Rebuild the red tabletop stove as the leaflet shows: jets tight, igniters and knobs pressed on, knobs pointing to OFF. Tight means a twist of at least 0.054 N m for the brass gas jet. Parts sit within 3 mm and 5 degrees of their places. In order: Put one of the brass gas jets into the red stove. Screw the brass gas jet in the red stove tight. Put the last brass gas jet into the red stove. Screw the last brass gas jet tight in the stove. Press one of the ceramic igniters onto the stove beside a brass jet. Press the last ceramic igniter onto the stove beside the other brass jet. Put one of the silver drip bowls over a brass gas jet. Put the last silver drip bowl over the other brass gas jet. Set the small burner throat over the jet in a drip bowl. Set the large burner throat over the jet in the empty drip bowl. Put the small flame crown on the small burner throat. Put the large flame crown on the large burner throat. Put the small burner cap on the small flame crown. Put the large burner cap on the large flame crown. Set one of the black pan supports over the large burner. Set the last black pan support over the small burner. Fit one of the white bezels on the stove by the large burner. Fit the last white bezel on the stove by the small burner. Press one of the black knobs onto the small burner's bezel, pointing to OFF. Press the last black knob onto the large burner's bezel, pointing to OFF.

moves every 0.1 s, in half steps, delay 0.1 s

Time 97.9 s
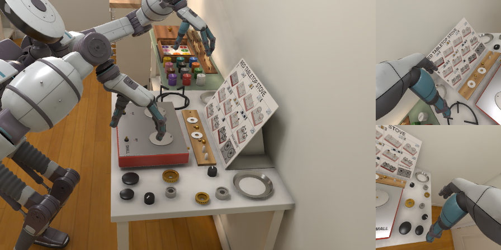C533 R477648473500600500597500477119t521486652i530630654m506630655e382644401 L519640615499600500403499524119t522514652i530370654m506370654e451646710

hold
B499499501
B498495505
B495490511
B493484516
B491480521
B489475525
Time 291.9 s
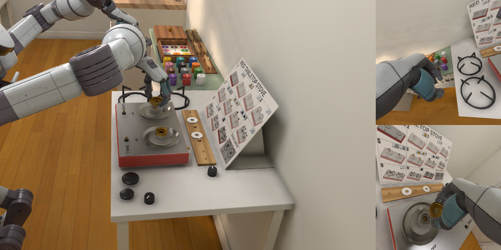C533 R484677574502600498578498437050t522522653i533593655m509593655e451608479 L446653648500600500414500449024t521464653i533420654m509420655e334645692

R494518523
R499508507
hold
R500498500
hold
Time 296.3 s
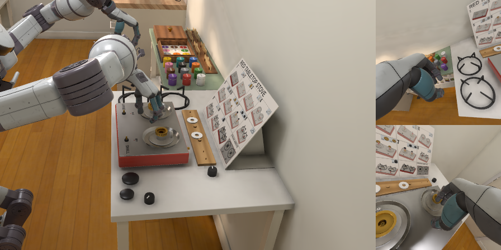C533 R478677536502600499573498432055t522521653i534596655m509596655e448607443 L446653648500600500414500449024t521464653i533420654m509420655e334645692

R487516392499506501500e474508402
R487516395499506501500e473514404
R487518395499506501500e468518405
R488520394499506501500e464522403
R487522395499504501500e460526405
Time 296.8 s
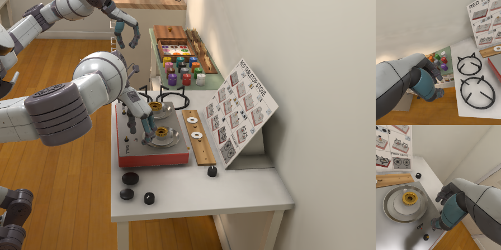C533 R475682508502600499570498428055t522520653i534596655m509596655e439611416 L446653648500600500414500450024t521464653i533420654m509420655e334645692

R488522397499504501500e456528406
R488526397499506501500e453532409
R487528398499506501500e449536410
R487530401499504501500e444536415
R488532408499504499500
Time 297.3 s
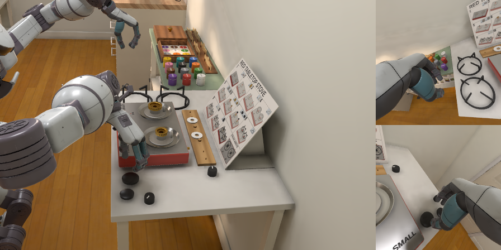C533 R472688483501600499567498426055t522520653i534596655m509596655e429618396 L446653648500600500414500450024t521464653i533420654m509420655e334645692

R489532426499504499500
R493530453
R497520477
R500510492
hold
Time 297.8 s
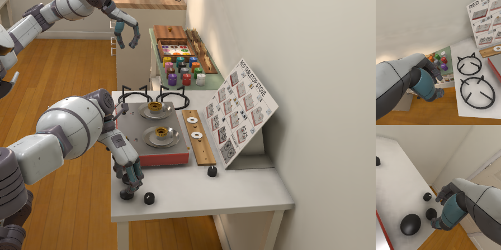C533 R470695469502600498565498424055t522520653i534596655m509596655e418627382 L446653648500600500414500449024t521464653i533420654m509420655e334645692

R500500500500502500500
hold
hold
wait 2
R500518500
R500538500
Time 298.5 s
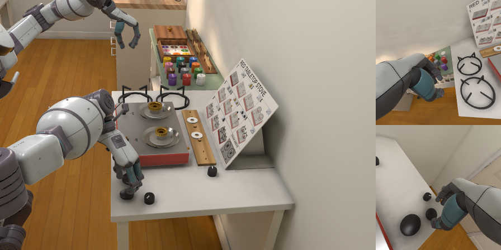C533 R470695468502600498565498424055t522520653i534596655m509596655e418627382 L446653648500600500414500449024t521464653i533420654m509420655e334645692

R501548499
R501546499e507514501
R500538500e507510504
R499524501e504504501
R500512500
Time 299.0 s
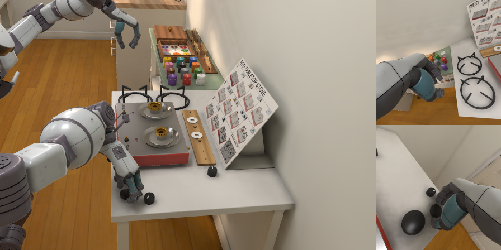C533 R470707468501600498565498424055t522520653i534596655m509596655e421631382 L446653648500600500414500449024t521464653i533420654m509420655e334645692

hold
hold
R500506500
Rt500501500i500498500m500498500
R500502500t500504500i500495500m500495500
R500500500t500504500m500495500
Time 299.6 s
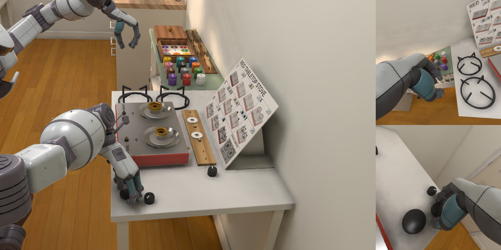C533 R470707468501600499565498424053t521521653i534595655m509595655e420631382 L446653648500600500414500449024t521464653i533420654m509420655e334645692

Rt500504500i500495500m500495500
Rt500504500i500495500m500495500
Rt500504500i500495500m500495500
Rt500504500i500495500m500495500
Rt500499500i500499500m500495500
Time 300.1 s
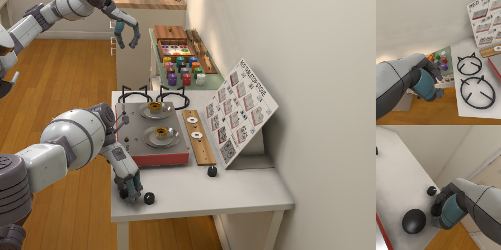C533 R470707468502600498565498424042t522525653i534588655m509587655e421631382 L446653648500600500414500449024t521464653i533420654m509420655e334645692

Rt500503500i500499500m500499500
Rt500509499i500497499m500497499
Rt501515498i499494499m500495498
Rt501515497
Ri499493499m500493498
hold
R503500500
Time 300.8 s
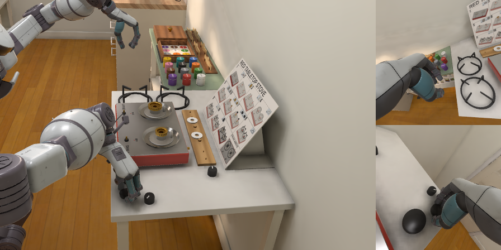C533 R470707468502600498565498424038t522527653i534586655m509585655e421631382 L446653648500600500414500449024t521464653i533420654m509420655e334645692

R503484503
R504466510
R510448530500498500500i499492498
R519438554
R529436575499496501500t501515497m499492497e545448568
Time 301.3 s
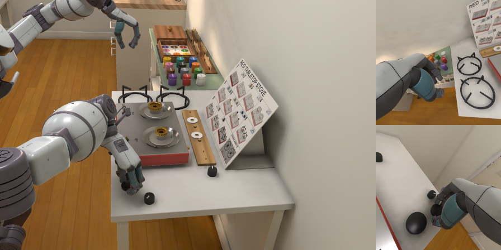C533 R472697474502600499565498424038t522527653i534586655m509585655e424626387 L446652647500600500414500449024t521464653i533420654m509420655e334645692

R533444588e550446580
R534452592500496500500e550456585
R534458595501496499500e547462588
R536462597501496499500
R536464599501496499500
